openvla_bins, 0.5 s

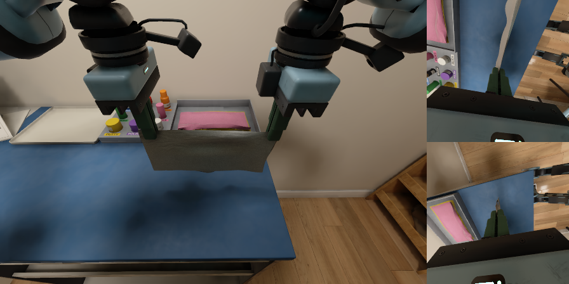R 107 -18 289, -1 70 71, 0 71 -70, 2. L -113 -20 292, 0 71 71, 1 71 -71, 2. Base. Head 0 45. Camera 388, 0 -71 -71

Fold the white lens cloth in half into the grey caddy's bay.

128 126 130 128 128 128 0 128 127 129 128 128 128 0 128 126 128 128 128
